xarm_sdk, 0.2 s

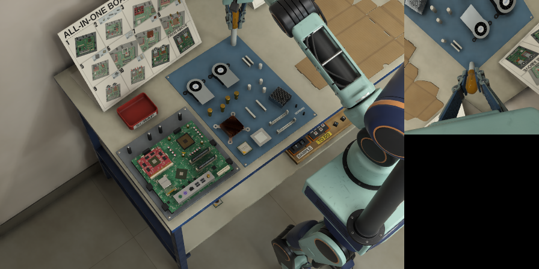R 683 -86 115, 0 0 -100, 50 87 1, 18. Base. Camera -184 678 1521, 38 -27 -88, -61 -80 -2
arm.set_servo_cartesian([682.8, -86.1, 115.4, 179.7, 0.1, 150.1])
arm.set_gripper_position(112)
base.move(0.0, 0.0, 0.0)

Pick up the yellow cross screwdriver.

arm.set_servo_cartesian([682.8, -86.1, 124.4, 179.7, 0.2, 150.1])
arm.set_gripper_position(0)
base.move(0.1, 0.1, 0.0)
